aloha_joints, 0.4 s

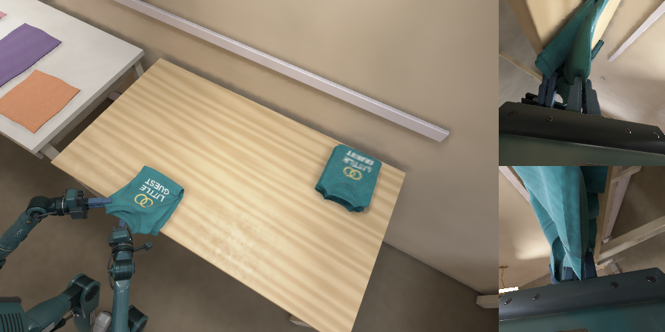R joints 4 10 -24 112 -142 36 74, 492 -2 818, 71 68 -20, -25 -2 -97, 2. L joints 13 18 -18 117 -127 50 82, 501 44 877, 62 -75 -24, 38 1 93, 4. Torso joints 298. Base. Camera 414 -539 1844, 42 19 -89, 47 -88 3
[0.220, 0.308, -0.318, 2.036, -2.224, 0.876, 1.437, 0.03, 0.067, 0.167, -0.418, 1.956, -2.475, 0.631, 1.286, 0.02, 0.298, 0.000, 0.000, 0.000]

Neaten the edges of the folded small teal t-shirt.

[0.220, 0.308, -0.318, 2.036, -2.224, 0.876, 1.436, 0.01, 0.073, 0.188, -0.424, 1.952, -2.458, 0.618, 1.289, 0.00, 0.298, 0.000, 0.000, 0.000]
